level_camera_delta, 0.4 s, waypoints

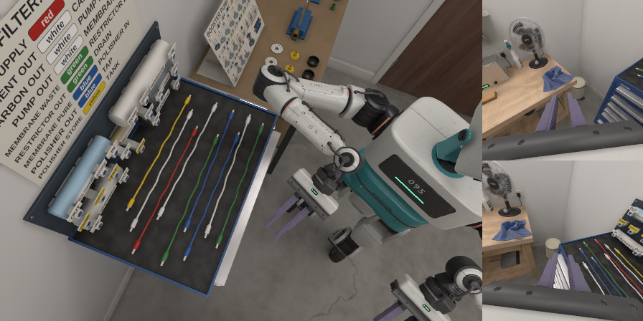R 165 818 140, -61 59 -54, -66 0 75, 24. L 390 818 -113, -60 59 -54, -67 -1 74, 24. Base. Camera 1030, 9 92 37, 100 -10 0

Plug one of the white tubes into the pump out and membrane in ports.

R499500500500500500500 L499500500499501500500 B558500499
